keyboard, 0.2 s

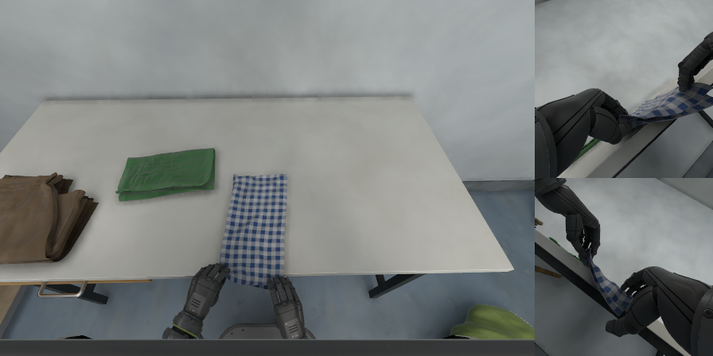R 16 670 122, -28 56 78, -13 -82 55, 54, tips 12 6 104, 18 73 105, 3 72 105, -11 73 102, -24 75 92. L -107 636 157, 33 64 69, -20 77 -61, 0, tips 14 -38 101, 18 -50 105, 3 -50 105, -11 -45 102, -23 -47 92. Base. Head 0 54. Camera 1454, 0 81 58, 100 0 0

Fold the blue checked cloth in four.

R> a1 w4 i2 e1 j1 z5 thumb 0 -1 0 index 0 1 0 middle 0 1 0 ring 0 1 0 little 0 1 -1
